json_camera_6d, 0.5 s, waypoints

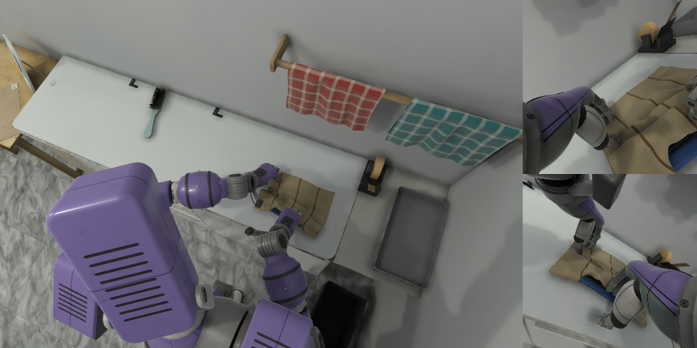R 82 172 1154, 6 34 94, 52 -81 26, 45, tips 15 17 125, 21 76 126, 4 77 125, -12 78 121. L 42 35 1221, 22 35 91, -61 78 -15, 26, tips 15 -27 125, 21 -67 125, 4 -67 125, -12 -68 121. Base. Camera 1965, -8 -36 -93
{"right": {"position": [0.082, 0.172, 1.154], "rotation": [-0.854, -0.471, 0.222, 0.518, -0.814, 0.262], "gripper": 0.045, "thumb": [0.015, 0.017, 0.125], "index": [0.021, 0.076, 0.126], "middle": [0.004, 0.077, 0.125], "ring": [-0.012, 0.078, 0.121]}, "left": {"position": [0.042, 0.035, 1.221], "rotation": [0.758, 0.522, -0.391, -0.613, 0.775, -0.152], "gripper": 0.026, "thumb": [0.015, -0.027, 0.125], "index": [0.021, -0.067, 0.125], "middle": [0.004, -0.067, 0.125], "ring": [-0.012, -0.068, 0.121]}, "base": [0.000, 0.000, 0.000]}

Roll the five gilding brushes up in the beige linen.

{"right": {"position": [0.090, 0.160, 1.158], "rotation": [-0.853, -0.471, 0.222, 0.518, -0.814, 0.263], "gripper": 0.045, "thumb": [0.015, 0.017, 0.125], "index": [0.021, 0.077, 0.126], "middle": [0.004, 0.077, 0.125], "ring": [-0.012, 0.078, 0.121]}, "left": {"position": [0.041, 0.036, 1.224], "rotation": [0.759, 0.522, -0.389, -0.612, 0.776, -0.152], "gripper": 0.029, "thumb": [0.014, -0.024, 0.125], "index": [0.021, -0.067, 0.125], "middle": [0.004, -0.067, 0.125], "ring": [-0.012, -0.069, 0.122]}, "base": [0.000, 0.000, 0.000]}
